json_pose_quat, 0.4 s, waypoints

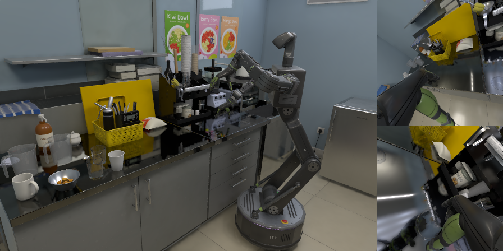R 421 -287 54, 1 -11 -99, 100 6 1, 66, tips 15 -8 124, 15 102 125, 6 43 74, -10 40 66, -22 39 60. L 427 227 391, 0 0 -100, -100 0 0, 96, tips 15 12 123, 21 -106 124, 4 -106 125, -13 -107 122, -28 -104 102. Base. Camera 371 1801 707, 15 -93 -33, -99 -17 2
{"right": {"position": [0.421, -0.287, 0.054], "rotation": [0.044, 0.686, 0.726, -0.038], "gripper": 0.066, "thumb": [0.015, -0.008, 0.124], "index": [0.015, 0.102, 0.125], "middle": [0.006, 0.043, 0.074], "ring": [-0.010, 0.040, 0.066], "little": [-0.022, 0.039, 0.060]}, "left": {"position": [0.427, 0.227, 0.391], "rotation": [0.001, 0.707, -0.708, 0.000], "gripper": 0.096, "thumb": [0.015, 0.012, 0.123], "index": [0.021, -0.106, 0.124], "middle": [0.004, -0.106, 0.125], "ring": [-0.013, -0.107, 0.122], "little": [-0.028, -0.104, 0.102]}, "base": [0.000, 0.000, 0.000]}

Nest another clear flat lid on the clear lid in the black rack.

{"right": {"position": [0.420, -0.288, 0.011], "rotation": [0.043, 0.686, 0.726, -0.038], "gripper": 0.072, "thumb": [0.015, -0.012, 0.123], "index": [0.015, 0.105, 0.124], "little": [-0.021, 0.039, 0.059]}}
